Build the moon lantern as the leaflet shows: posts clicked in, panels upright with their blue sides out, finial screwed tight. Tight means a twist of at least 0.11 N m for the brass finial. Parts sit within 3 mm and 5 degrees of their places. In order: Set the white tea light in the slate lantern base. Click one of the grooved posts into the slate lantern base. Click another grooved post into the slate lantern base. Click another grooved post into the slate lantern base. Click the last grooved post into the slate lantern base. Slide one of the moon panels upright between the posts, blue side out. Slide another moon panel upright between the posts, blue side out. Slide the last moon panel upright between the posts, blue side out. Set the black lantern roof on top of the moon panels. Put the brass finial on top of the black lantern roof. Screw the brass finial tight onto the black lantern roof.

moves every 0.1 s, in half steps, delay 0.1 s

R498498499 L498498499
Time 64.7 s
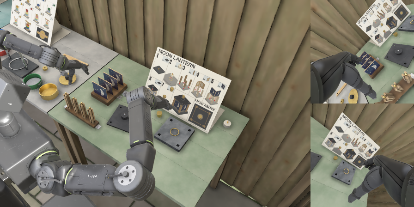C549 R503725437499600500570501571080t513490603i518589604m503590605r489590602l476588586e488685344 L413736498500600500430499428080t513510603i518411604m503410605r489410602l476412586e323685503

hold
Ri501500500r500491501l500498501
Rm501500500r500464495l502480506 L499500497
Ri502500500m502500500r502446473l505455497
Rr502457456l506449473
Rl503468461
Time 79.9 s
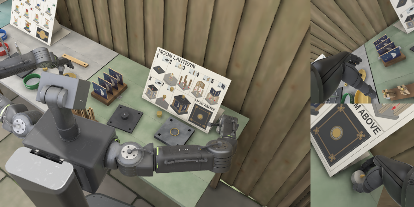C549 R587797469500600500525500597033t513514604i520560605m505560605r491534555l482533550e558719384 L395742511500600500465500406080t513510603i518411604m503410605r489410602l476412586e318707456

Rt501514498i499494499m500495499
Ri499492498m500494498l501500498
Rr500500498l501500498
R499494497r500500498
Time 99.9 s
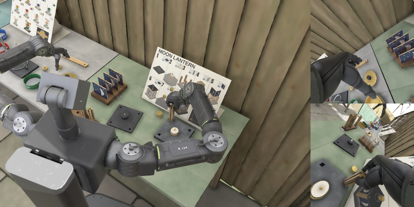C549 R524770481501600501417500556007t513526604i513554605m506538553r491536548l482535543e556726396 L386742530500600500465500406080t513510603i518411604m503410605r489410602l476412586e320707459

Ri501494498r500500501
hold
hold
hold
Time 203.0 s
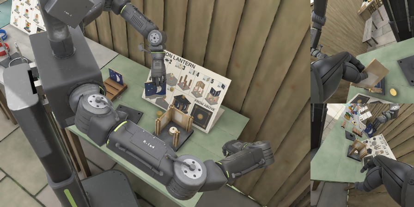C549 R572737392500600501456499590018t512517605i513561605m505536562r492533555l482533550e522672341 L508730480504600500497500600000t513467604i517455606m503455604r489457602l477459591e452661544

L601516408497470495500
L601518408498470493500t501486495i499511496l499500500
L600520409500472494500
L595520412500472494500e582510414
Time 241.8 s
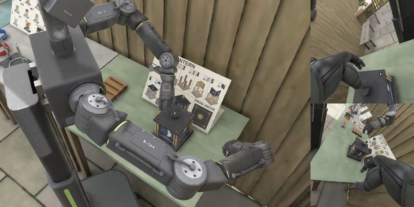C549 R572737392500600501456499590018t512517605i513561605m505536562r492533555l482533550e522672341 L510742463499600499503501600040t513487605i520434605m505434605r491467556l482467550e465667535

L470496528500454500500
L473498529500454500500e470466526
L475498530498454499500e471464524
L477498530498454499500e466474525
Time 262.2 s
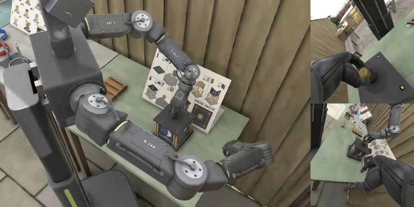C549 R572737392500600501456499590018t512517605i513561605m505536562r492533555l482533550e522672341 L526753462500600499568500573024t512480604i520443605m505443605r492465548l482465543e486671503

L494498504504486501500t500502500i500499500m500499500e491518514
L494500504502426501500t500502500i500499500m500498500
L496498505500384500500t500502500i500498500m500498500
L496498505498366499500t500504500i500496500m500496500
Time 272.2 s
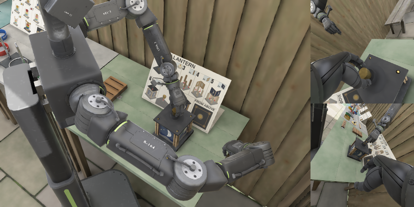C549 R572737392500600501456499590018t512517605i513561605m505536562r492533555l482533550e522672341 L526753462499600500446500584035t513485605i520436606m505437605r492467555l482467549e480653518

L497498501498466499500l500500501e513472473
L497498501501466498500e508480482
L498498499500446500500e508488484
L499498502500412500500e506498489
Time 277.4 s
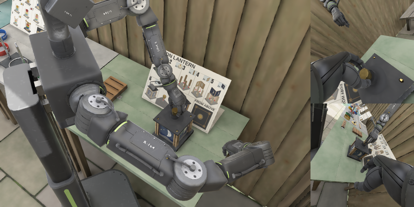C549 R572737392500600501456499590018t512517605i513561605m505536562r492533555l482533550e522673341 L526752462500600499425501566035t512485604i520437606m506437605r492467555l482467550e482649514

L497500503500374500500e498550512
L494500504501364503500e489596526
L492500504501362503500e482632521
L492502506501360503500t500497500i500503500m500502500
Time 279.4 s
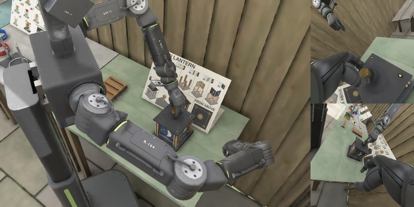C549 R572737392500600501456499590018t512517605i513561605m505536562r492533555l482533550e522672341 L526753462501600499459501591024t512480605i520444606m505443605r492467550l482467545e482652514

Re503504505 L496498505502640501500r500499498l500499499e515574474
L496500507504640501500e514596465
L497500509504638501500e516606446
L495500509504634501500t500489498i500506499m500504499e519594424
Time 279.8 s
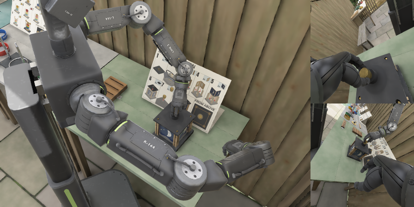C549 R572737392500600501456499590018t512517605i513561605m505536562r492533555l482533550e522673341 L526753462501600499540501592024t512480605i520444606m505444605r492466548l482466544e484665509

L495498509503596503500t500496499i500502499m500501499e514570435
L496498505t500501500i499500500m500499500
L496498505502480501500t500502500i499499500m500499500
L496500505503420499500t500502500i500498500m500498500e469498572
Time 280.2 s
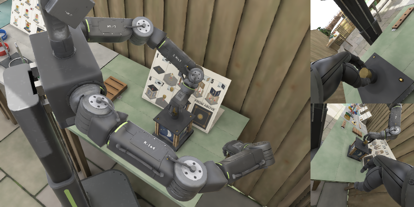C549 R573737392500600501456499590018t512517605i513561605m505536562r492533555l482533550e522673341 L526753462500600501567500575027t512482605i520442606m505442605r492466548l482466544e485673503

L496498505501380498500t500502500i500498500m500498500
L497498503498364499500t500504500i500494500m500496500r500500501l500500501
L497496501496360499500t500503500m500496500r500501502l500501502
L497496497496362499500m500496500r500500505l500501504
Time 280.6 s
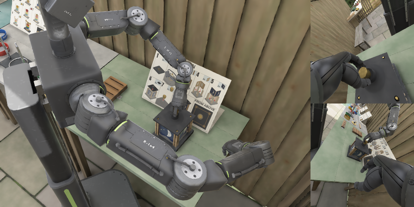C549 R572737392500600501456499590018t512517605i513561605m505536562r492533555l482533550e522673341 L526753463499600502505498600035t512485605i520437606m505437605r492466549l482467545e478669519

L497496497496390499500t501500500i500500499m500498500r500500504
L494494498496424499500m500501500
L496496501498450499500t500499500r500500502l500500501
L496498501498462499500l500500501
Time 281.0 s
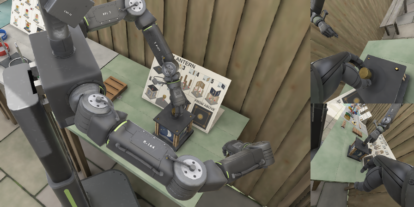C549 R572737392500600501456499590018t512517605i513561605m505536562r492533555l482533550e522673341 L526753462499600500453500588035t513485605i520437605m505437605r492466553l482467548e478656520

L497498501498466499500r500500502l500500501
L498496499498466499500l500500501
L498496499500466500500l500500501e513476475
L497498501501464498500
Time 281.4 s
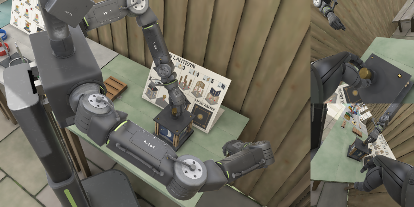C549 R572737392500600501456499590018t512517605i513561605m505536562r492533555l482533550e522673341 L526752462500600499436501577035t512484605i520437605m505437605r492467555l482467549e481650515

L497500501502440501500
L497500503500406500500e506500489
L497500501500378500500e500536506
L495500503500364500500e489586526
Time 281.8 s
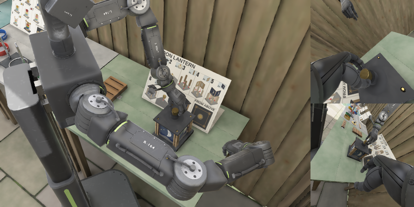C549 R572737392500600501456499590018t512517605i513561605m505536562r492533555l482533550e522673341 L527752462501600498408502540035t512485605i520437605m505437605r492466555l482467550e482650514

L492500504501360503500e487622521
L491502508501360503500t501498500m500501500e492626497
L492502506501360503500t501494500i500504500m500505500e513594456
L495500503499360502500e542520407
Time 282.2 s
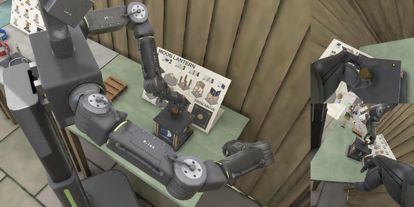C549 R572737392500600501456499590018t512517605i513561605m505536562r492533555l482533550e522673341 L526753463499600499413499451030t513482605i520439605m505440605r492466555l482467550e481669514

L497498497501392498500t500494500i500504500m500505500e549474398
Lt500500499i500504500m500505500
L500496500501508496500i500499500m500503500
L499496502501570498500t501494499i500501500m500502499e494464525
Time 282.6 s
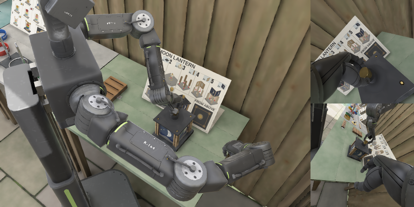C549 R573737392500600501456499590018t512517605i513561605m505536562r492533555l482533550e522673341 L526753462500600500433500425026t512481604i520441605m505443606r492466555l482467550e487665503

L499498504500614500500t501488498i500503499m500503498r499499498l501499499e484450547
L497498501500634500500t501484497i499505499m500504498r500500497l501500498
L497498501500638500500t500487497m500505498l501500498e475448555
L496496501498640499500m500506498r500500498l500500498
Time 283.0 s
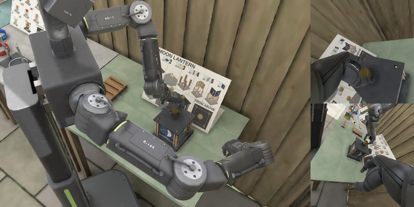C549 R572737392500600501456499590018t512517605i513561605m505536562r492533555l482533550e522673341 L526753463500600500401500487024t514479604i520441605m505443605r492466553l483467548e484657511

L496496501498640499500t499488497r500500498l500500498e480458533
L496498501498640499500i500505499r500500498
L496498501500640500500r500500498l500499498
L495496503500642500500
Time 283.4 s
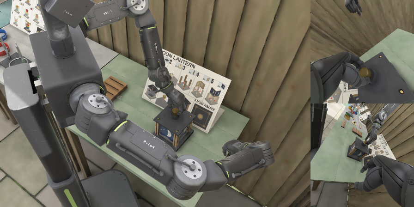C549 R572737392500600501456499590018t512517605i513561605m505536562r492533555l482533550e522673341 L526753462500600500423500563024t513479604i520442605m505443605r492466550l482467546e481651516

L496496501499642502500r500500498l500499498e508526490
Re503500505 L496496501499642502500e508556490
Re503498505 L497498503501640503500e507584485
L496500507502638501500i499503499r499499499l500499499e513602468
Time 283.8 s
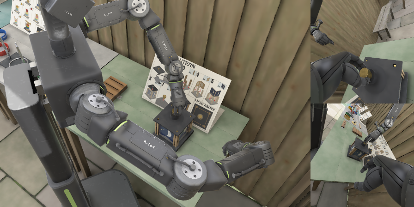C549 R573737392500600500456499590018t512517605i513561605m505536562r492533555l482533550e522672341 L526752462500600499496501600024t512480605i520443605m505443605r492466549l482466544e482658514

L496500507502638501500e514602446
L496500507502636501500t500488497m500505498r500499499e524584415
L496500507502606501500t500495499i500502500m500502499e523556419
L496498505502562501500t500501500i500501500m500501500r501501501l500501500e517532444
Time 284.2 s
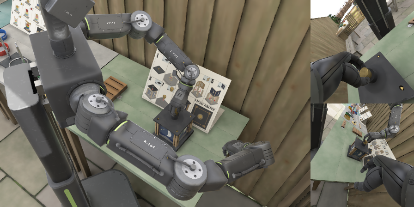C549 R572737392500600501456499590018t512517605i513561605m505536562r492533555l482533550e522672341 L526753462500600499567500574024t513479605i520441605m505442605r492465548l482465543e485672504

L497498503502526501500t500502500i500499500m500499500r500501501
Lt500502500i500499500m500499500
Lt500502500i500498500m500498500
L495498503t500504500i500497500m500497500
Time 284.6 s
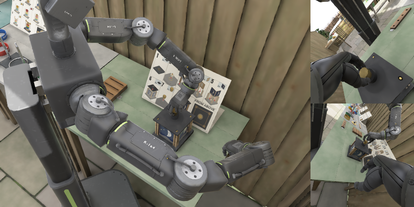C549 R572737392500600501456499590018t512517605i513561605m505536562r492533555l482533550e522672341 L526753462500600500575500566029t513481605i520440605m505440606r492466548l482466543e486673501

Lm500497500
Li500499500
L497498501500486500500r500500502l500500501
L497500501500448500500r500499504l501501504
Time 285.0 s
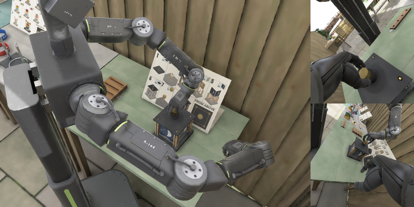C549 R572737392500600501456499590018t512517605i513561605m505536562r492533555l482533550e522672341 L526753462500600500574500567034t513485605i520438605m505437606r492466549l482466544e486673502

L497500503500408500500i500499500m501499500r500500504l500500503
L495498503500382500500r500501503l500500502
L495496503498372499500r500501502l500500501
L496496501498368499500r500500503l501501503
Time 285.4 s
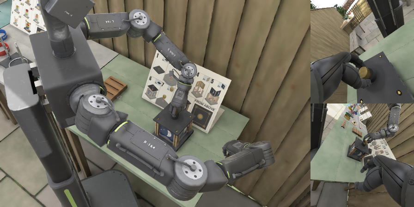C549 R572737392500600501456499590018t512517605i513561605m505536562r492533555l482533550e522672341 L526753463499600502523499597035t513485605i520437605m505437606r492467553l482466547e480669516

L495496496496368499500
L496496494496368499500
L496494494494378498500l500500501
L498494499497408497500e527418450
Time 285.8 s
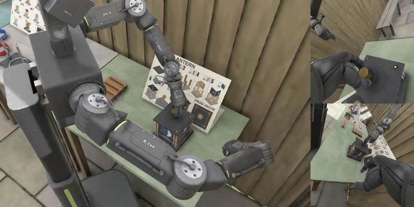C549 R572737392500600501456499590018t512517605i513561605m505536562r492533555l482533550e522672341 L526753462499600500449500586035t513485605i520437605m506436606r492467556l482467549e480654518

L498496506499438497500
L496500511503458499500e503488492
L495502509502468501500e501498498
L496500505502470501500e501500498
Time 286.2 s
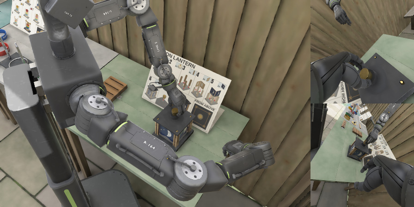C549 R572737392500600501456499590018t512517605i513561605m505536562r492533555l482533550e522672341 L526753463500600499425501566036t513485605i520437605m506436606r492467556l482467550e481649514

L496498501502472501500
L496498499500472500500
L496498499500472500500e499506504
L498498499498458499500e496520511
